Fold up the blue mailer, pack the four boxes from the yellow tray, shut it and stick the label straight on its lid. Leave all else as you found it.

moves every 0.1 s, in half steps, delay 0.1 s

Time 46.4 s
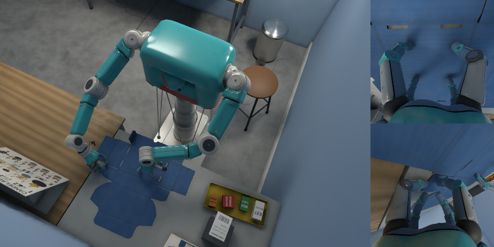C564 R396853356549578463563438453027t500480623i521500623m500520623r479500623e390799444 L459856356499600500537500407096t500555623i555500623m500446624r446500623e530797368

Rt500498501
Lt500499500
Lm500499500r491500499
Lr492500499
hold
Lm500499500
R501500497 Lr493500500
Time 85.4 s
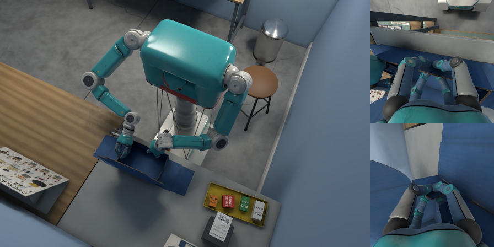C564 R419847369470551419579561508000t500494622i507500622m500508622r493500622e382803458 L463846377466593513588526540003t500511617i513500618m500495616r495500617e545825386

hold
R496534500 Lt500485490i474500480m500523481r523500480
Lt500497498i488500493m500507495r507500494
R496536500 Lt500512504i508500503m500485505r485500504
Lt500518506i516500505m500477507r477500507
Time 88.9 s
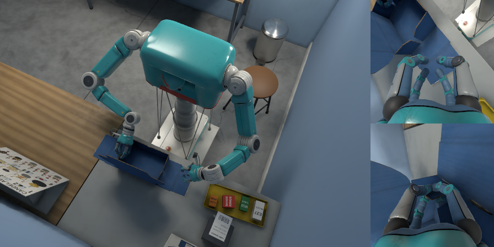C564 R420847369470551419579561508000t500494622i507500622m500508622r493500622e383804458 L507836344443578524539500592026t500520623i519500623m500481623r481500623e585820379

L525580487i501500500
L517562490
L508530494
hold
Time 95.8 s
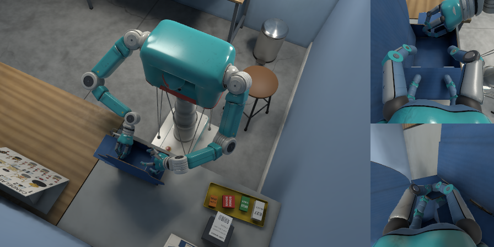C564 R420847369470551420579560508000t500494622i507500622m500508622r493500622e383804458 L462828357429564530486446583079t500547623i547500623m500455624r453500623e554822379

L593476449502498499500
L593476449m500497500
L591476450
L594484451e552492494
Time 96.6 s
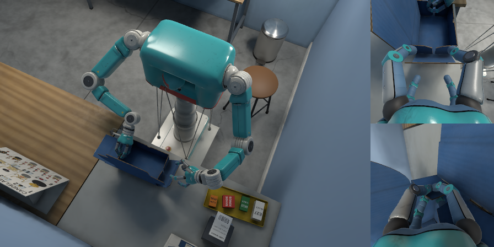C564 R420847369470551420579560508000t500494622i507500622m500508622r493500622e383804458 L499824340429565529485446583081t500547623i547500623m500453623r453500623e578819376

L528584485
L493582499498500496500
L462544513500500500500
L442496522501500502500
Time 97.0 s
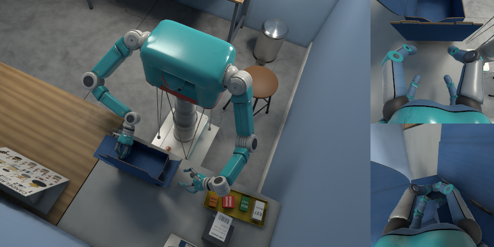C564 R420847369470551420579560508000t500494622i507500622m500508622r493500622e383804458 L507841336431566529484447583080t500547623i547500623m500453623r453500623e581822380

L433472526502500504500
L433472526502500505500
L432476524504500509500
L430482525503500507500t500502500i502500500m500498500r498500500
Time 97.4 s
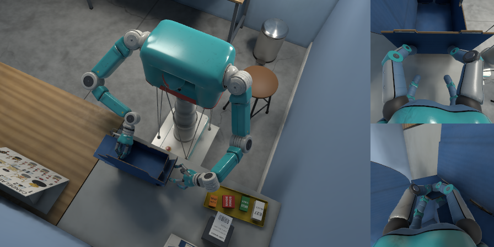C564 R420847369470551420579560508000t500494622i507500622m500508622r493500622e383804458 L494838342429564530486446583080t500547623i547500623m500453623r453500623e575824381

L427488529498500495500t500503500
L427496529491500480500t500504500i504500500m500496500r497500500
L433502526485500463500i504500500
L442508522480500452500t500500499i503500500m500499500r499500500
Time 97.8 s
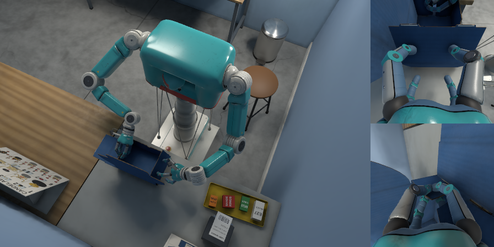C564 R420847369470551420579560508000t500494622i507500622m500508622r493500622e383804458 L479836348431567529484448584084t500549623i548500623m500452623r451500623e565824380

L460512514478500446500t500499500
L475518507476500443500t500495500i496500500m500504500r504500500
L487530501476500443500t500495500i495500500m500505500r505500500
L494540501477500445500t500491500i491500500m500508500r501500500
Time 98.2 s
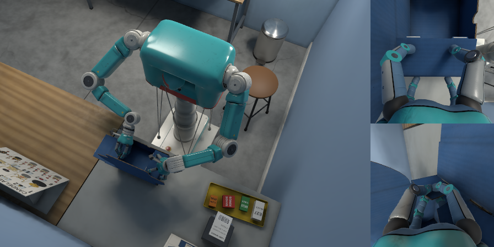C564 R420847369470551420579560508000t500494622i507500622m500508622r493500622e383804458 L471839351462591516468471590085t500549623i550500623m500451623r451500623e553815372

L508550494481500458500t500489500i488500500m500499500r499500500
L519552489484500474500t500488500i488500500
L520534491478500495500t500488500i488500500
L512510497469502514500t500494499i492500499m500511499r511500500
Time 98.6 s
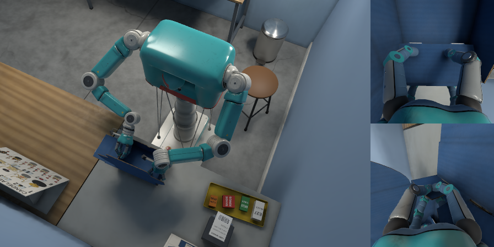C564 R420847369470551420579560508000t500494622i507500622m500508622r493500622e383804458 L473848351491600501462496592072t500539623i541500623m500454623r452500623e545811371

L506500499464502523500
L505498498462502524500t500494498i494500498m500516498r514500499
L505496498462502524500t500492498i493500498m500512498r511500498
L505496498462502524500t500490498i492500498m500510498r510500498
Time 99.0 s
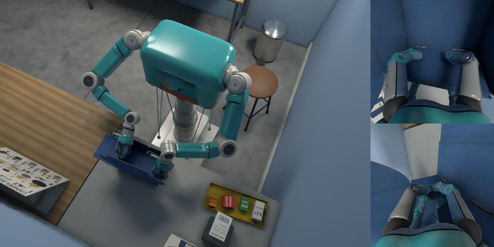C564 R420847369470551420579560508000t500494622i507500622m500508622r493500622e383804458 L475849350479595477462514592059t500535623i533500622m500463622r461500623e555817373

L505498498462502524500t500489498i492500498m500509498r509500498
L505498498463502521500t500489497i491500498m500509498r509500498
L504498498477502513500t500489497i491500498m500509498r509500498
L502498495t500488497i491500498m500509498r509500498
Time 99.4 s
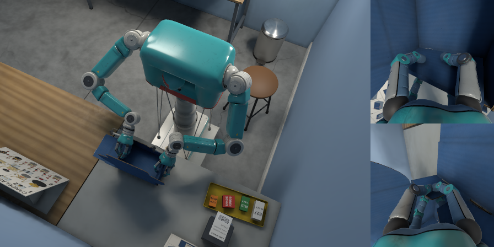C564 R420847369470551420579560508000t500494622i507500622m500508622r493500622e383804458 L475848350464580453460532586041t500529622i524500620m500475620r472500621e565822378

L501500493498500501500t500486496i492500498m500508498r508500498
Lt500486496i491500498m500508498r508500498
L503500492t500485495i490500497m500510497r508500498
Lt500484494i489500495m500512495r509500497
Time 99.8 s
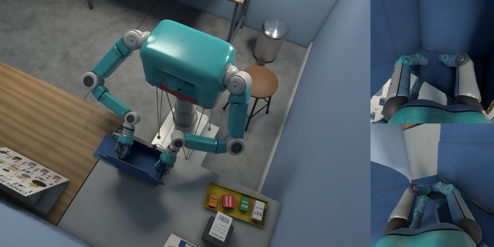C564 R420847369469551420579560508000t500494622i507500622m500508622r493500622e383804458 L475848351461577450460535585032t500526622i518500619m500480619r480500619e566823378

Lt500483493i487500494m500513494r510500496
R494534501 Lt500482493i486500493m500514493r511500495
L503498492t500481492i485500492m500516492r512500494
L503494492i484500491m500517491r514500493
L502492490t500480491i483500491m500518491r515500493
L503490492t500479490i482500490m500519490r516500492
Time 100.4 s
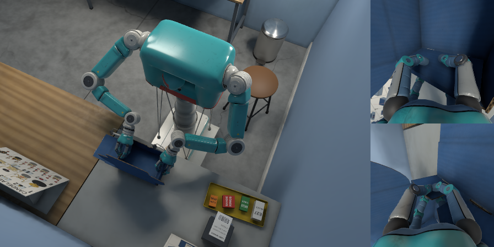C564 R420847369470551420579560508000t500494622i507500622m500508622r493500622e383804458 L475848351462578450460535585031t500525623i518500620m500481620r480500620e566823378

L503490492i481500489m500520489r517500491
L503490492t500478489i479500488m500521488r518500490
R496534500 Li478499487m500522487r519499489
Lt500477488i477499486m500523486r520499488
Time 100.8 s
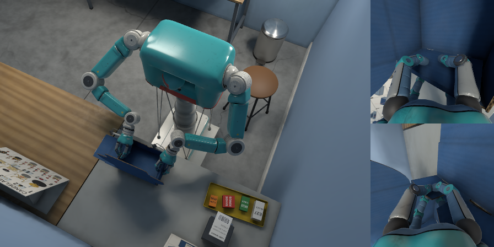C564 R420847369470551419580560508000t500494622i507500622m500508622r493500622e383804458 L475847351462578450460535585029t500524623i518500620m500481620r481500620e566822378

L503494492t500477487i476499485m500524485r521499487
Lt500476486i476500484r522500486
Lt500475486i475500483m500525484r523500485
hold
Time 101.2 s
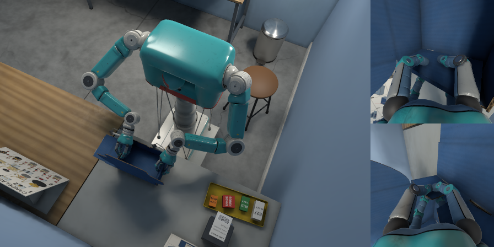C564 R420847369470551419580560508000t500494622i507500622m500508622r493500622e382804458 L475846351462578450460535585027t500522622i517500620m500482620r481500619e566822378

Lt500478487i474500483m500525483r523500485
hold
L497496499t500485490i477500483m500522484
L497504499t500488492i480500486m500519487r516500490
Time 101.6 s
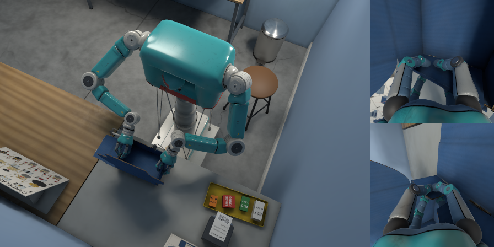C564 R420847369470551419580560508000t500494622i507500622m500508622r493500622e382804458 L476846350463578449459535584013t500513618i513500618m500487618r486500617e566822378

L497514499t500492496i485500491m500513492r511500495
L497522499t500495498i489499495m500509495r506499498
L496524500t500497499i492499496m500506497r503499499
L496530500t500498499i494499497m500504498r501499500
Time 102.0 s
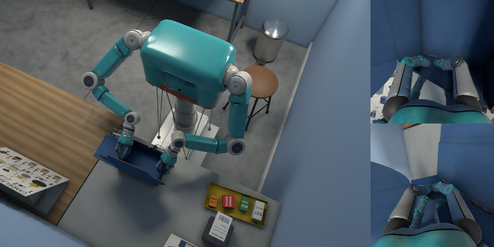C564 R420847369470551420579560508000t500494622i507500622m500508622r493500622e383804458 L476848350462577449459536584014t500513619i514500618m500487618r486500617e566823379

L496534500i495500498m500503499r500500501
R492536501 L497532499t500499499i496500498m500503499r500500501
L497526499t500501500i497500499m500503499
L497524499i498500499
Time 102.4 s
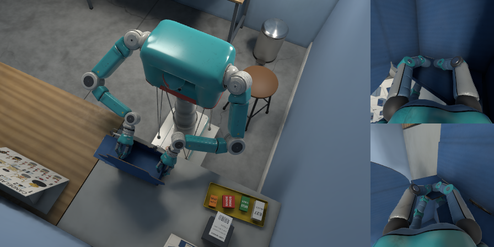C564 R420847369470551420579560509000t500494622i507500622m500508622r493500622e383804458 L476851350462577449459536584015t500513618i514500618m500485619r484500618e567824380

L497522499t500501501i499500500
L498526501m500502499r499500500
L498530501
L500532500m500502499r499500501
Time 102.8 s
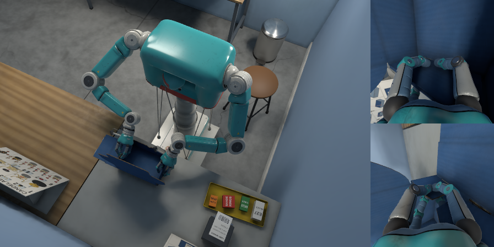C564 R420847369470551420579560509000t500494622i507500622m500508622r493500622e383804457 L476853350462577450459535584017t500514619i514500619m500484619r483500618e567824380

L499534498
L499534498
L498502496500500500500m500503499r501500500
L498500495
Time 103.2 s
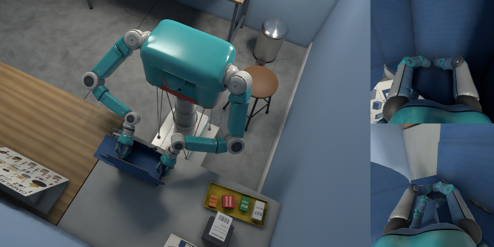C564 R420847369470551420579560509000t500494622i507500622m500508622r493500622e383804457 L476854350462579452460533585019t500514619i513500618m500483619r482500619e566824380

Lt500496499i495500498m500507498r505500498
Li495500499r505500499
Lt500496499r505500499
Lt500498500i497500499m500505498r504500499
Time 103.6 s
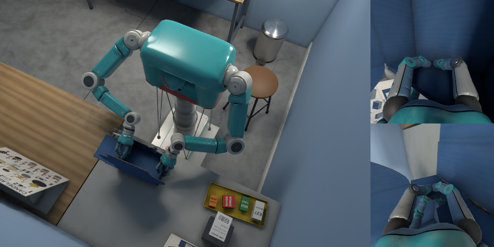C564 R420847369470552420579560509000t500494622i507500622m500508622r493500622e383804457 L476853350463579451459533585015t500512619i512500619m500484619r483500619e566824380

L497502499t500499500i499500499m500502499r501500499
L497498499t500501500i501500500m500499500r499500500
L497496499t500503500i502500500m500498500r498500500
L499494498t500504500i504500500m500496500r497500500
L499494498t500505500i505500500m500496500r496500500
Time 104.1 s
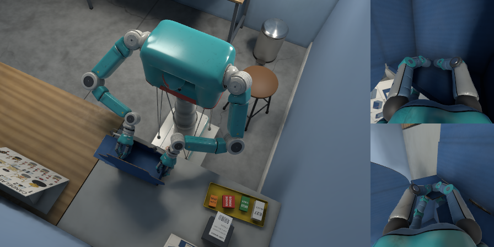C564 R420847369470552420579560509000t500494622i507500622m500508622r493500622e383804457 L476853350462579451459533585017t500513620i513500619m500483620r482500620e566824380

L501490497t500515502i516500502m500485502r486500502
L501464502t500524503i525500503m500477503r476500503
L503432507t500531503i531500504m500470503r469500503e493482479
L504416509t500524501i525500502r477500501e488476475
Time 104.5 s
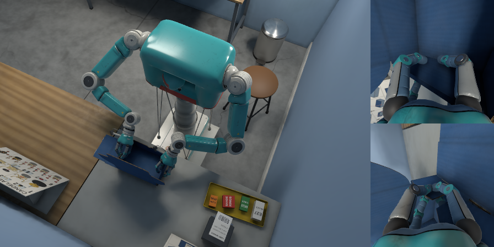C564 R420847369470552420579560509000t500494622i507500622m500508622r493500622e383804457 L476849350462578451459534585043t500527622i526500621m500471622r471500621e566824380

L506414508502502499500i516500501r487500500e487476475
L514428496510512507500t500506500r495500500e515480480
L525446482519524518500i504500500e554482484
L534464469527536525500
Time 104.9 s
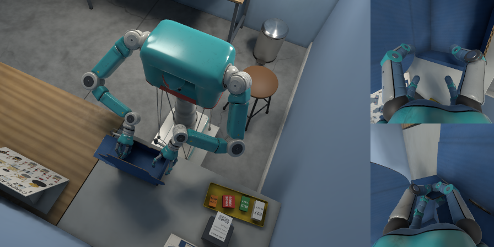C564 R420847369470552420579560509000t500494622i507500622m500508622r493500622e383804457 L478832352459579454462531587088t500551623i550500623m500449623r449500623e566819375

L537474461529542531500m500499500
L537480457530544532500
L537482457532544532500
L531484457532546532500
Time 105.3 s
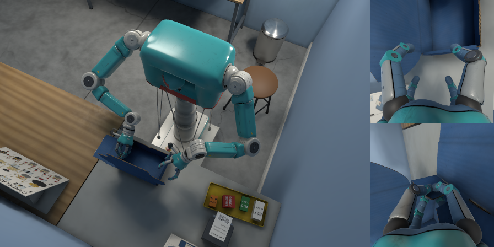C564 R420847369470552420579560509000t500494622i507500622m500508622r493500622e383804457 L486825346434573485485507599090t500552623i552500623m500448623r448500623e584815374

L521488460528546533500
L501498453508544538500
L480512447487540539500
L479512463486524526500
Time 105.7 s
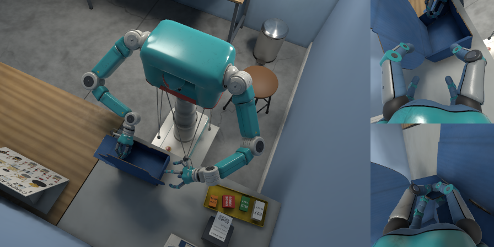C564 R420847369470552420579560509000t500494622i507500622m500508622r493500622e383804457 L490822338419554521519491598090t500552623i552500623m500448623r448500623e585813373

L491506484493510510500
hold
hold
hold
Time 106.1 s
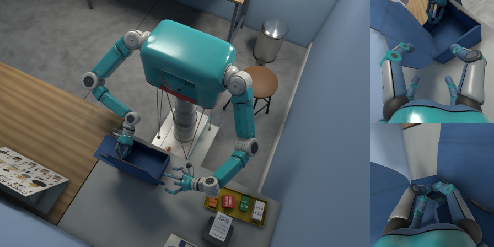C564 R420847369470552420579560509000t500494622i507500622m500508622r493500622e383804457 L488824333415546527531501595090t500552623i552500623m500448623r448500623e580814372

L474502510
L456502524
L470500545500496500500
L498500558500488500500
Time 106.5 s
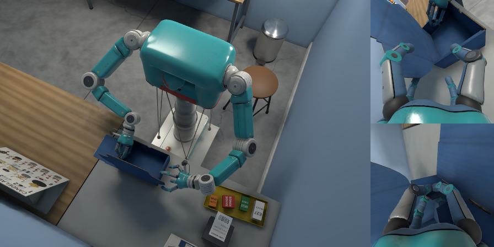C564 R420847369470552420579560509000t500494622i507500622m500508622r493500622e383804457 L483824337416546527530501595090t500552623i552500623m500448623r448500623e578815372

L506502566500484500500
L496502563502484499500
L478502558502484499500m500505500e512530536
L465500553500482500500
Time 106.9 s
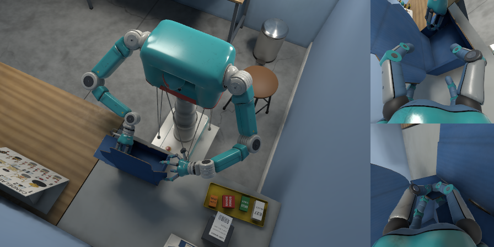C564 R420847369470552420580560509000t500494622i507500622m500508622r493500622e383804458 L483824350413547516519501598096t500552623i552500623m500443623r448500623e585820379

L448496541500484500500m500507501
L437492526500486500500m500508501
L432492509500488500500m500508501
L428494496500488500500m500508501
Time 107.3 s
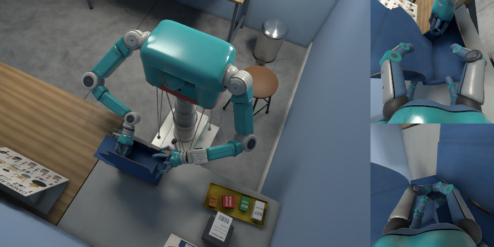C564 R420847369470552420580560509000t500494622i507500622m500508622r493500622e383804458 L472823357412546505506501600093t500552623i552500623m500446623r448500623e581825384

R493534499 L430498481502490499500
L437500472502490499500
L448504464499490498500
L459506464499492498500m500499500
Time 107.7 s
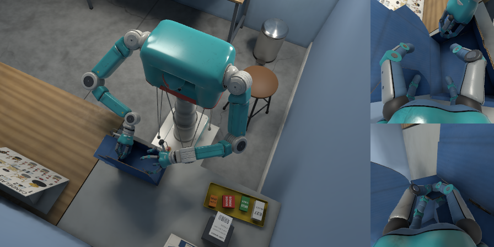C564 R420847369470552420579560509000t500494622i507500622m500508622r493500622e383804457 L459823353411546498498500600085t500552623i552500623m500454623r448500623e569825382

L475506474500496500500m500497500
Lm500495500
L498502495m500493500
Lm500492500
L503502501m500491500
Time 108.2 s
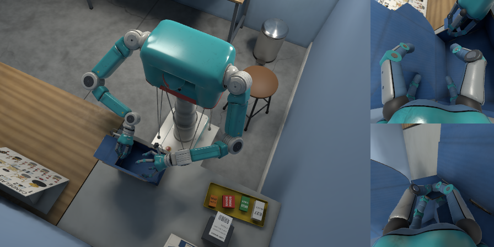C564 R420847369470551420579560508000t500494622i507500622m500508622r493500622e383804457 L455823350411546495495501600084t500552623i552500623m500455623r448500623e564824380

L527502530m500490500
L553502559t500495500i496500500m500502500r504500500
L558504570498504496500t500487500i488500500m500511500r512500500
L547506560493510490500m500511500r512500500
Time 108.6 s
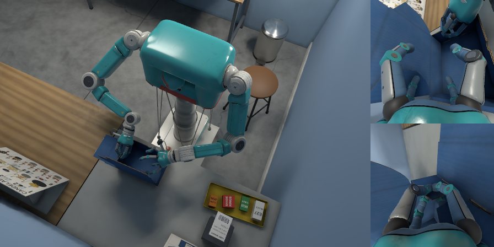C564 R420847369470552420579560509000t500494622i507500622m500508622r493500622e383804457 L461824356412546495495501600089t500551623i552500623m500449624r448500623e569827384

L523506536486526478500t500490500i488500500m500511500r512500500
L504506509481538467500t500496500i495500500m500505500r505500500
L493506494478544462500t500499500i498500500m500501500
L490504493476544462500t500493498i491500498m500509498r509500498
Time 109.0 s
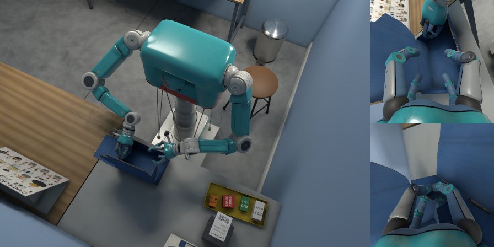C564 R420847369470552420579560509000t500494622i507500622m500508622r493500622e383804457 L468825365419559504512510599064t500538623i539500623m500461624r461500623e574824380

L490504492476544462500t500498500i498500500m500502500r502500500
L487506491476544462500t500494499i492500499m500509498r508500499
L484508490476544462500t500502501i502500501m500498501r498500501
L484508490476544462500m500498500
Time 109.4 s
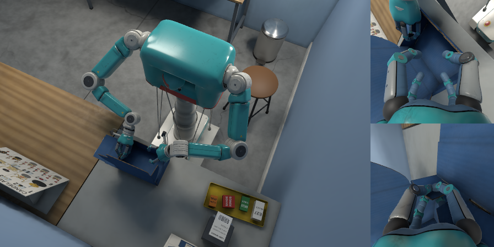C564 R420847369470552420579560509000t500494622i507500622m500508622r493500622e383804457 L466827365443581514547518586056t500535623i535500623m500466623r465500623e564810366

L484508490476544462500
L485510491474544461500i502500500
L486512493474542461500
L488514492476540462500
